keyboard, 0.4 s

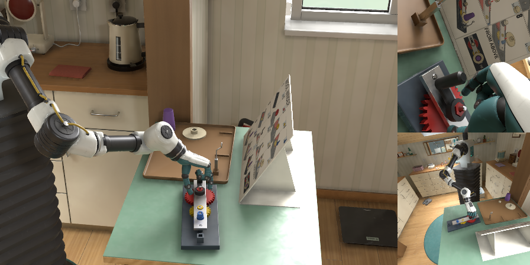R 6 1071 1506, 15 94 -29, 93 -4 36, 33, tips 14 13 125, 15 78 126, 7 44 67, -10 42 59, -22 40 53. Base. Camera 1130, 0 50 87, 100 0 0

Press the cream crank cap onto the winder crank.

> r14 w2 x4 thumb 0 4 0 index 0 -3 0 middle 0 1 5 ring 0 -1 7 little 0 -1 3
